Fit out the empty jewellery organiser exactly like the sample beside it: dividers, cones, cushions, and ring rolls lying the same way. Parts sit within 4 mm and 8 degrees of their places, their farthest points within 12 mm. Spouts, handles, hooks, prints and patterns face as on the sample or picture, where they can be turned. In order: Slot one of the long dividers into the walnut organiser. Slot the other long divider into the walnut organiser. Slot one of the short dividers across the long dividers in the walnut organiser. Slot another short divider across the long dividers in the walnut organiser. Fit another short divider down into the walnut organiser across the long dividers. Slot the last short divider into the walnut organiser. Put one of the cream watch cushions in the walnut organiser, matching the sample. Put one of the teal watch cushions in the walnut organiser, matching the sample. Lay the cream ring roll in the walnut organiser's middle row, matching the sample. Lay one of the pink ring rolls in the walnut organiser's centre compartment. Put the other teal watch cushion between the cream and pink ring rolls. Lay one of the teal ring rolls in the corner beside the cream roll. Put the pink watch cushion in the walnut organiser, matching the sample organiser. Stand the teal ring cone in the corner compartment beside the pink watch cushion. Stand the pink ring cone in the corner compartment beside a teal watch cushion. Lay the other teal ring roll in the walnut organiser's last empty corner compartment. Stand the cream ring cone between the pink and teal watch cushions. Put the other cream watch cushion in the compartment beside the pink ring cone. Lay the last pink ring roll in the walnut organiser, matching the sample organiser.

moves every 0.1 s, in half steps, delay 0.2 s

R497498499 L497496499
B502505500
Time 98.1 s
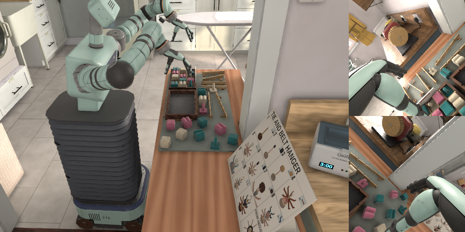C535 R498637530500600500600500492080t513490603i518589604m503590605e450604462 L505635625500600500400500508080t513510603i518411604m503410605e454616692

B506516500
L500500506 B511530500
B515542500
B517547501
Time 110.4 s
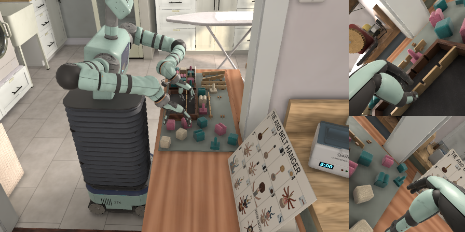C535 R496675490500600500600500492080t513490603i518589604m503590605e404609473 L510696574507600495401508513015t513475604i518447605m503447605e500655652

L595492498503496503500
L593500499503496503500
L576512498501494502500
L555522500501494502500
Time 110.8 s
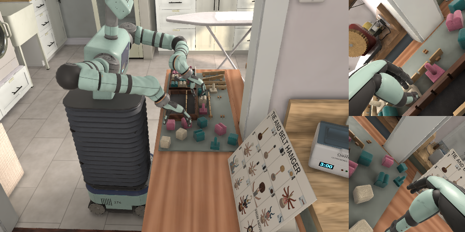C535 R496675490500600500600500492080t513490603i518589604m503590605e404609473 L527691573504600497401504510016t513475604i518447605m503446605e501651652

L530524500503496501500
L511520500503496501500
hold
hold
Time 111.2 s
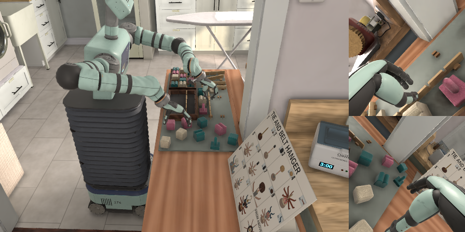C535 R496675490500600500600500492080t513490603i518589604m503590605e404609473 L540695572501600499400501506016t513475604i518447605m503446606e500652648

hold
L497506503
L499514503
L499522503
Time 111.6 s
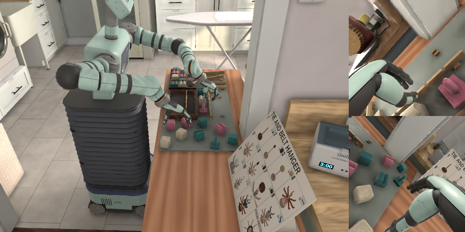C535 R496675490500600500600500492080t513490603i518589604m503590605e404609473 L540696572500600500400500505016t513475604i518447605m503446606e500653647

L496526501t500499501i500502501m500503500
L496520501t500496501i500504501m500506500
L499512503t500496500i500505500
L499506503t500494500i500507500m500506500
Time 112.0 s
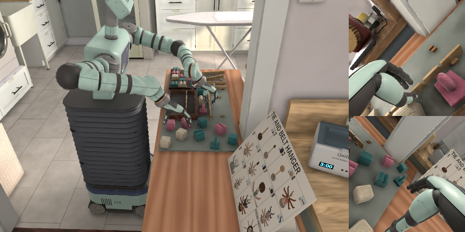C535 R496675490500600500600500492080t513490603i518589604m503590605e404609473 L540701572501600500400501505016t513475604i518447605m503447606e499656647

Lt500494500i500507500m500506500
Li500506500m500506500
L499494503i500505499m500503500
L499484503t500495498i499505498m500502498
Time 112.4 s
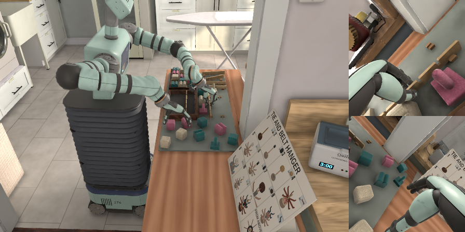C535 R496675490500600500600500492080t513490603i518589604m503590605e404609473 L540704572501600500400501505004t513470605i518453606m503454606e499657647

L497472503t500492497i499506498m501502498
L497450503i499505498
L494432502501500502500t501490497i500507498m500504499
L479426501500500506500
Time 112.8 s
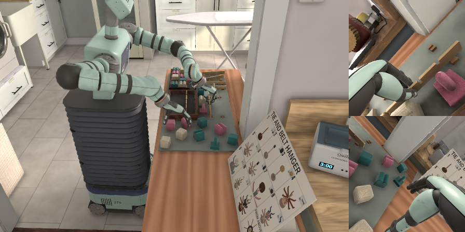C535 R496675490500600500600500492080t513490603i518589604m503590605e404609473 L540701572501600500400501505001t513469605i518456606m503455606e499655647

L461428503500500511500e510458503
L434452504500500513500e506466506
L409478507502500512500
L400494506501500515500
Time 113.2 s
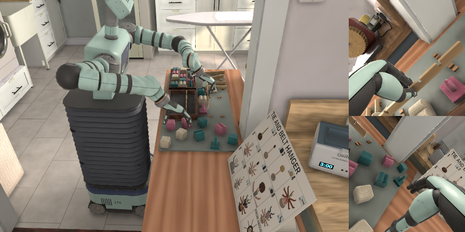C535 R496675490500600500600500492080t513490603i518589604m503590605e404610473 L536686572496600499400496505000t513469605i519457606m503455606e501647648

L398504506502500516500
L400510506501500515500
L406514506501500515500
L425524505502500516500
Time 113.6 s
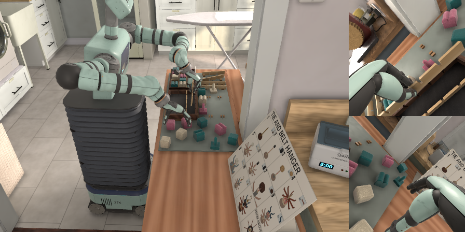C535 R496675490500600500600500492080t513490603i518589604m503590605e404609473 L515684573487599500401487505000t513469605i519457606m503456606e502643649

L451534505501500515500
L473532503500500511500e497532497
L490522501500500506500e497530499
L496510501
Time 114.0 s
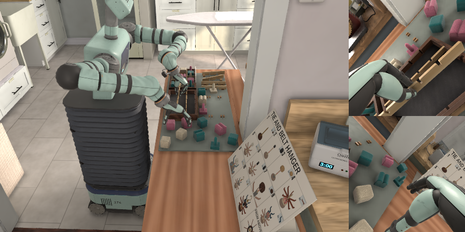C535 R496675490500600500600500492080t513490603i518589604m503590605e404609473 L499690574477597501403477505000t513469605i519457606m503456606e502643649

hold
hold
hold
L499500503500498500500
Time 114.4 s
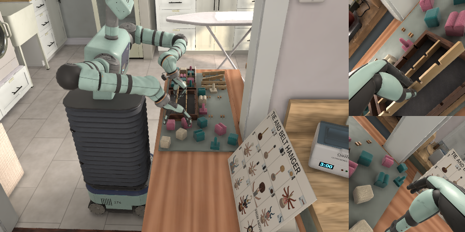C535 R496675490500600500600500492080t513490603i518589604m503590605e404610473 L498693574474597501403474505000t513469605i519457606m503456606e502647648

L501504504502496499500
L501504504502496499500
L501504502502496499500
L501502502
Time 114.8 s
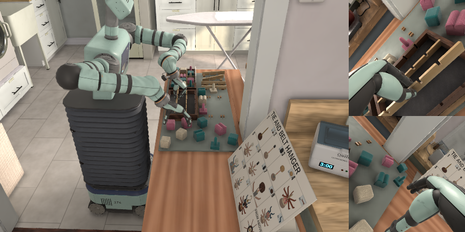C535 R496675490500600500600500492080t513490603i518589604m503590605e404610473 L498694574474597501403474503000t513469605i519457606m503456606e502647648

L503502501
L505504502
L507504502499500498500
L501500502498500488500t502490497i499505498m501504498
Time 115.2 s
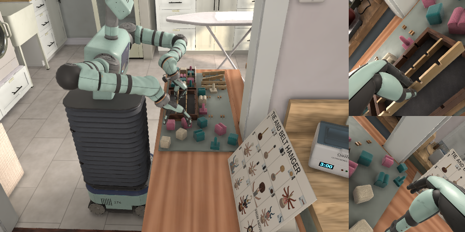C535 R496675490500600500600500492080t513490603i518589604m503590605e404610473 L499696574475597502403475501000t513469605i519457606m503456606e501647648

L492498503498500477500
L490500501498500471500
L488502502498500471500
L488504502499500473500
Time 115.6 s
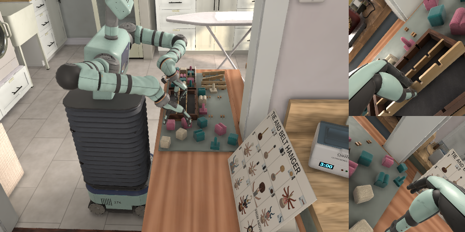C535 R496675490500600500600500492080t513490603i518589604m503590605e404610473 L499696574483599501401483501000t513470605i518457606m503456606e501646647

L490506501500500477500e496500482
L492504503499500485500
hold
hold
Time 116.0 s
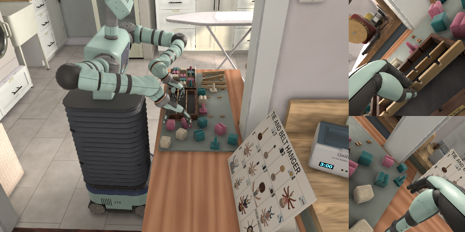C535 R496675490500600500600500492080t513490603i518589604m503590605e404610473 L498697574502600500400502501000t513470605i518458605m504456606e501644643

hold
L499502503
L499500503
L499496503
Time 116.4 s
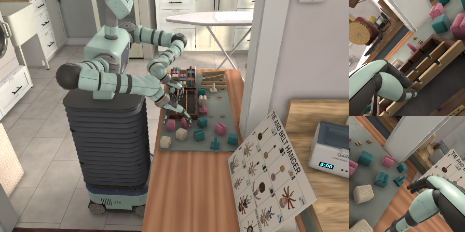C535 R496675490500600500600500492080t513490603i518589604m503590605e405610473 L498697574506600499400506501000t513470605i518458605m504456606e501644643

L499496503
L499496503
hold
hold
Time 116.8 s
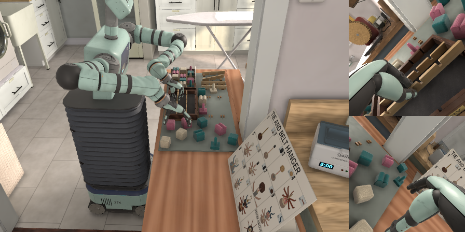C535 R496675490500600500600500492080t513490603i518589604m503590605e404610473 L498696574506600499400506501000t513470605i518458605m504456606e501644643

hold
L499496503
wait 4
L497500503
L497502503
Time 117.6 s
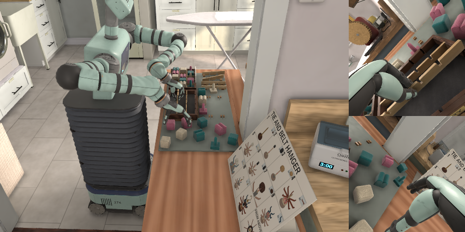C535 R496675490500600500600500492080t513490603i518589604m503590605e404609473 L498696574506600499400506501000t513470605i518458605m504456606e501643643

L499502503
L499502503
hold
hold
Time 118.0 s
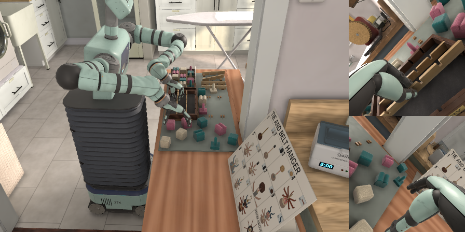C535 R496675490500600500600500492080t513490603i518589604m503590605e404609473 L498697574506600499400506501000t513470605i518458605m504456606e501644643

hold
L499502503t502485495m500504498
L499504504t503475489i498511495m500507496
L499506504t505466482i497518491m501511494
L499508503t505465480i498519490m501511493
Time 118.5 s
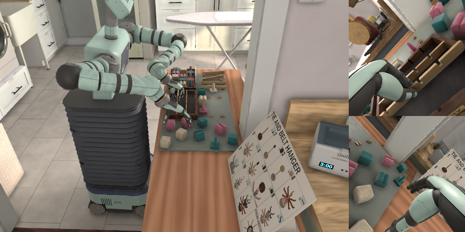C535 R496675490500600500600500492080t513490603i518589604m503590605e404609473 L498697574506600499400506501000t513470605i518458605m504456606e501644643

L499512503
L499514503t505466481
L499516503
L499516504
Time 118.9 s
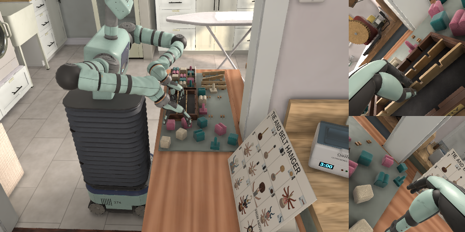C535 R496675490500600500600500492080t513490603i518589604m503590605e404610473 L498699574506600499400506502000t513468605i517458605m501457605e501646643

L499514504
L499512503
L499510503
hold
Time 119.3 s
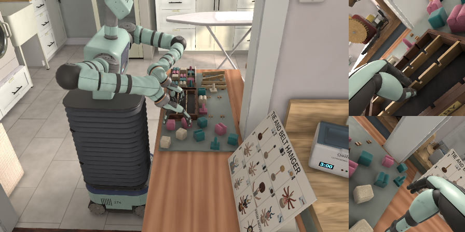C535 R496675490500600500600500492080t513490603i518589604m503590605e405609473 L498702574506600499400506502000t513468604i517457606m501457605e500648643

hold
L499504503t502482493i499510496m502507497
L499498503t501500500i500501500m500501500
L499498503500500500500t500501500i500499500m500499500
Lt500501500i500499500m500499500
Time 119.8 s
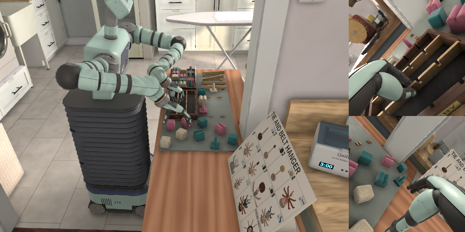C535 R496675490500600500600500492080t513490603i518589604m503590605e405610473 L498702574506600499400506502000t512468604i517457606m501456605e500648643

Lt500501499i500496500m500498499
Lt500502500i500496500m499497500
Lt500507500i500487500m500491500
L499496503t501508500i501486499m501492501
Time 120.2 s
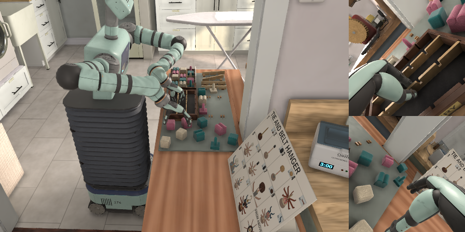C535 R496675490500600500600500492080t513490603i518589604m503590605e404610473 L498702574506600499400506502002t512471605i517456606m501455605e500648643

L499484503t501504500i501487499m502494500
L499470503500502500500t501500500i501497499m502498500
L500450506500506500500t500498500i500502500m502500500
L507434514500514500500e509472531
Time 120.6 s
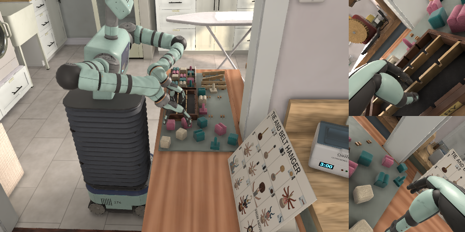C535 R496675490500600500600500492080t513490603i518589604m503590605e404609473 L498702574506600499400506502017t513477605i517446606m501447605e501647643

L527442541500524500500e510498575
L548460568501530502500e506524612
L559478583501532502500
L562492586502534499500
